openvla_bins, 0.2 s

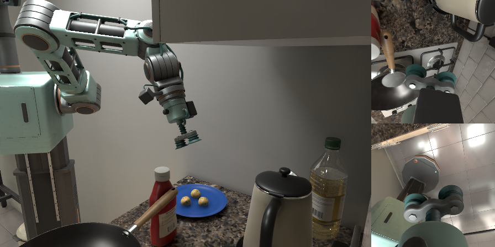R -556 -170 511, 5 96 26, -62 23 -75, 40. L 6 48 609, 33 94 -12, 60 -30 -74, 40. Camera 495, -1 -97 -26

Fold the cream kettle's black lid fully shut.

done
